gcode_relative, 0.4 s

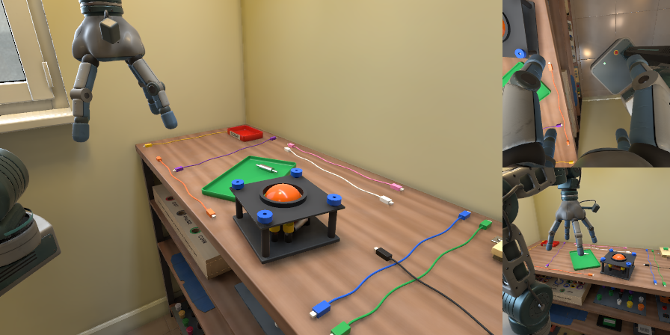R 166 -349 231, 0 0 -100, 0 100 0, 160, tips 0 -93 158, 93 0 158, 0 93 158, -93 0 158. Base. Camera -255 -732 345, 87 31 -38, 32 -95 -3

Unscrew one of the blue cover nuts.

M100 (base) 58.3 -6.9 -14.0
